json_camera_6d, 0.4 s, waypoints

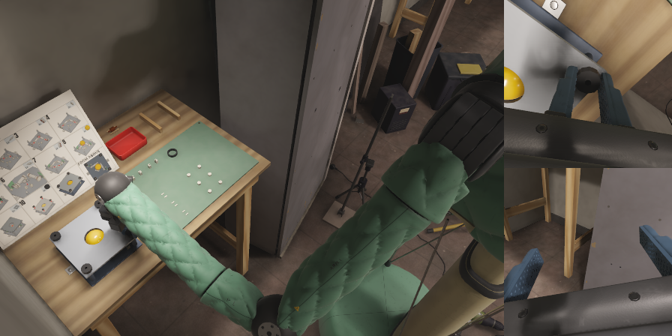R 513 122 1576, -98 -6 20, 12 -94 32, 110. L -348 182 1182, -3 63 78, 96 25 -16, 25. Base. Camera 1983, 3 -63 -78
{"right": {"position": [0.513, 0.122, 1.576], "rotation": [-0.167, -0.336, -0.927, 0.120, -0.940, 0.319], "gripper": 0.110}, "left": {"position": [-0.348, 0.182, 1.182], "rotation": [0.295, -0.740, 0.605, 0.955, 0.248, -0.162], "gripper": 0.025}, "base": [0.000, 0.000, 0.000]}

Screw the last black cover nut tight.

{"right": {"position": [0.513, 0.122, 1.575], "rotation": [-0.168, -0.337, -0.927, 0.120, -0.940, 0.320], "gripper": 0.110}, "left": {"position": [-0.349, 0.182, 1.181], "rotation": [0.934, -0.255, 0.249, 0.354, 0.736, -0.577], "gripper": 0.000}, "base": [0.000, 0.000, 0.000]}
